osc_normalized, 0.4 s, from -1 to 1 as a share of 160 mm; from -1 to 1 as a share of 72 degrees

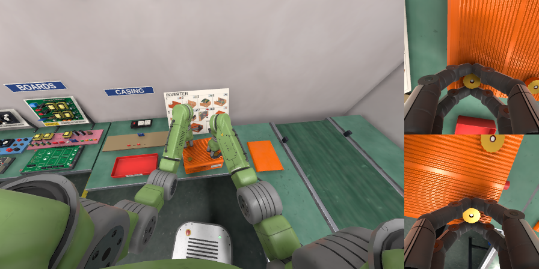R 500 -22 923, 0 0 -100, 55 -84 0, 0, tips 19 -7 146, 18 7 146, -18 5 146, -18 -7 146. L 544 149 923, 0 0 -100, -92 -40 0, 0, tips 18 6 146, 18 -6 145, -18 -7 145, -18 5 145. Base. Head 7 52. Camera 109 9 1588, 61 7 -79, 12 -99 0

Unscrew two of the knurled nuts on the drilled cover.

[-0.004, 0.002, -0.001, -0.001, 0.001, -0.204, 0.81, 0.000, -0.025, 0.006, 0.000, 0.033, 0.008, 0.000, 0.043, 0.006, 0.000, -0.034, 0.009, -0.002, 0.002, 0.002, 0.000, 0.001, -0.201, 0.81, 0.002, 0.028, 0.008, 0.000, -0.033, 0.011, 0.000, -0.033, 0.012, 0.000, 0.043, 0.014, 0.000, 0.000, 0.000, 0.000, 0.000]
